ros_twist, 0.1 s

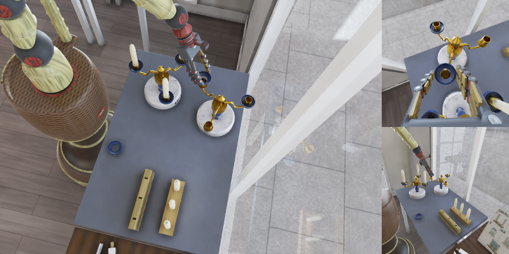R 592 245 226, 46 -8 -88, -17 -99 0, 61. Camera 762 -411 1247, -11 38 -92, 92 39 5

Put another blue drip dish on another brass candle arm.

twist: {linear: {x: -0.001, y: -0.001, z: -0.020}, angular: {x: 0.00, y: 0.00, z: 0.00}}
gripper: {position: 0.051}
